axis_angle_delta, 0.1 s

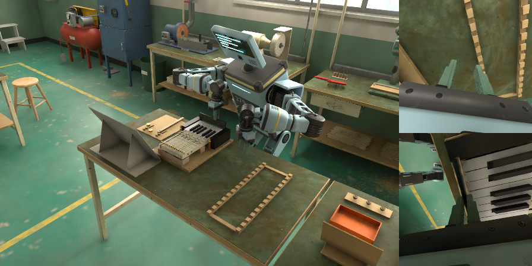R 305 -52 139, 0 0 -100, 96 27 0, 8. L 442 356 172, 0 0 -100, 24 97 0, 37. Base. Camera 1375 1306 1032, -49 -71 -50, -83 56 1

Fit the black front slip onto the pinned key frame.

right position: 0.0 0.0 -0.4; rotation: -0.27 -0.77 -0.58 0.1; gripper: 0.0
left position: 0.0 0.0 0.0
base: 0.0 0.0 0.0
